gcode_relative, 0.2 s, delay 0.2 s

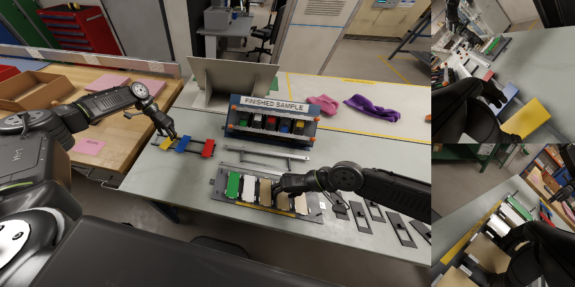R 351 -178 903, 0 1 -100, 0 100 1, 35, tips 12 15 104, 20 62 105, 5 63 105, -9 36 47, -18 35 43. L 497 325 934, 0 0 -100, 26 97 0, 50, tips 12 -8 105, 20 -71 106, 5 -71 105, -8 -34 55, -18 -32 50. Base. Camera 127 17 1426, 60 14 -79, 22 -97 0

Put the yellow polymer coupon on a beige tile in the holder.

T1 G91 G1 X0.0 Y0.0 Z0.0 A0.0 B0.0 C0.0 S20.6
T2 G91 G1 X-1.0 Y0.7 Z-13.7 A0.0 B0.1 C-0.5 S50.3
